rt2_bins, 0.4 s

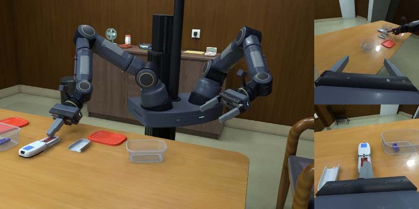R 314 -685 34, 57 -66 -49, -76 -65 0, 0. L 569 -178 140, -3 -91 -41, -100 3 0, 108. Camera 1350 -779 468, -85 42 -30, 43 90 5

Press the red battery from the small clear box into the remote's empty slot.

0 127 129 145 128 129 126 202 128 128 128 128 128 128 5
